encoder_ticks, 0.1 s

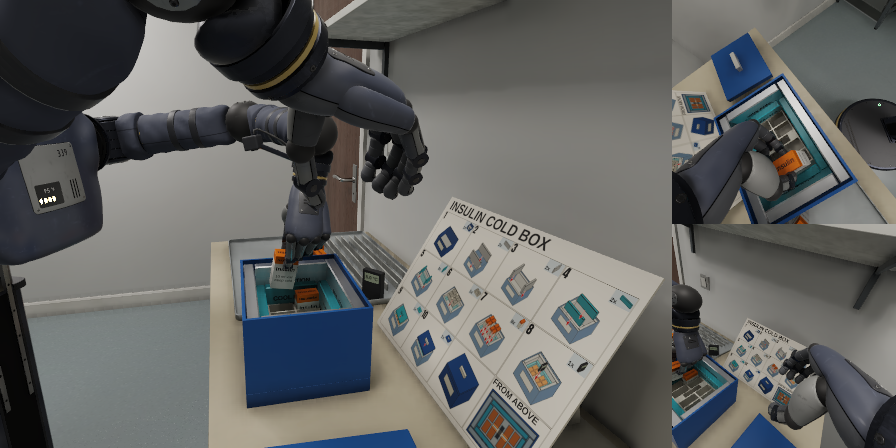R joints 93 35 -43 34 99 -90 -29, 685 -310 370, -5 47 -88, 78 57 26, 44, tips 15 17 124, 21 76 125, 4 76 125, -13 76 121, -27 79 109. L joints 99 9 -98 63 112 -83 -13, 548 6 177, -33 39 -86, -27 83 48, 13, tips 15 -28 124, 15 -66 125, 7 -45 62, -10 -42 56, -22 -42 51. Torso joints 710. Base. Camera 723 -671 435, -12 95 -27, 99 13 2
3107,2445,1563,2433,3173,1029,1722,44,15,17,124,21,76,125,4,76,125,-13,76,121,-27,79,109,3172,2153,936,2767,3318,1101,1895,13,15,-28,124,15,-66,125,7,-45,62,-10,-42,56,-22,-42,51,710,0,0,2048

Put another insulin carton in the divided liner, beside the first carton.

3106,2446,1563,2434,3173,1029,1722,43,15,18,124,21,76,125,4,76,125,-12,77,121,-27,79,109,3167,2156,935,2771,3313,1108,1895,0,15,-35,122,16,-57,123,7,-45,62,-10,-42,56,-21,-41,51,710,0,0,2048
